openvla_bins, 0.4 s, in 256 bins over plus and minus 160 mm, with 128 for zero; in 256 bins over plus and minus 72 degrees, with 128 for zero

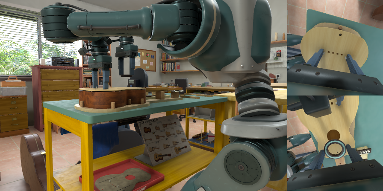R -79 -105 893, 0 100 8, -67 -6 74, 69. L -179 -40 808, 0 100 9, -67 -7 74, 74. Base. Camera 962, 0 -100 -8

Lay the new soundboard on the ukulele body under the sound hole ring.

128 128 128 128 128 128 154 128 131 128 128 128 128 149 128 128 128
